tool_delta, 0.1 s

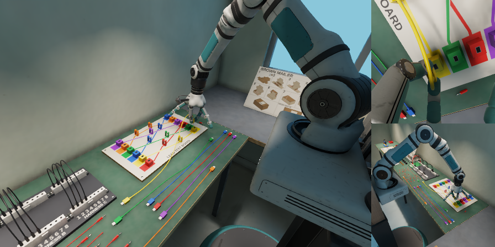R 73 514 852, -4 100 -5, 44 7 89, 81, tips 0 -14 149, 111 -37 130, 69 96 129, -7 12 147, -112 -36 129. Base. Camera 1367, 4 54 84, 100 -7 0

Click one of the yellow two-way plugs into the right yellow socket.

R498507505499499497485t500509496i500500500m500500500r504488493l499500500
